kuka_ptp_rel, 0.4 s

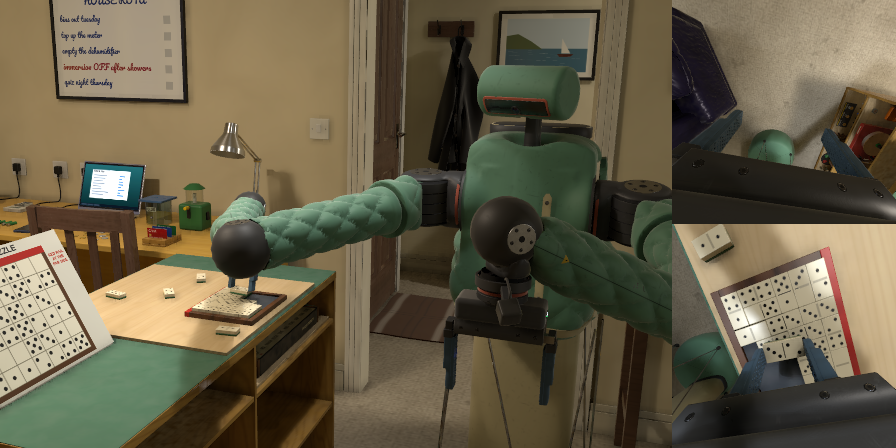R joints 86 24 98 134 103 99 -154, 154 -719 71, 21 -2 -98, -7 -100 1, 53. L joints 78 21 -58 84 74 -116 56, 873 54 242, 0 0 -100, 0 -100 0, 110. Torso joints 561. Base. Camera 1747 163 652, -91 -35 -22, -36 93 1

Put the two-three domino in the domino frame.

R: PTP_REL {A1 -1.17, A2 1.75, A3 1.80, A4 1.36, A5 0.21, A6 0.73, A7 -8.02}
R: GRIP(44.9)
L: PTP_REL {A1 -0.03, A2 0.05, A3 0.02, A4 0.00, A5 0.01, A6 0.04, A7 -0.06}
